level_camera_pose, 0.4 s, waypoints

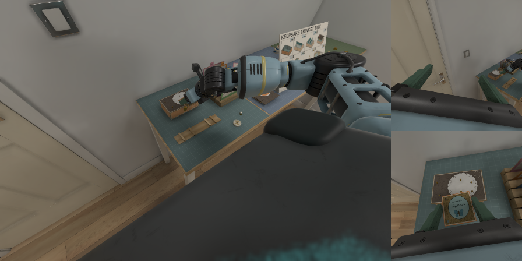R -33 423 507, -46 75 48, 72 0 70, 69. L -492 -17 -121, -9 7 99, 92 39 6, 110. Base. Head -34 53. Camera 534, 0 80 61, 100 0 0
R492606377454575548572500570069 L377496220491507599592539506110 B500500500 E500500

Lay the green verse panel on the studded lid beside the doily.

R473611385448574544564499577066
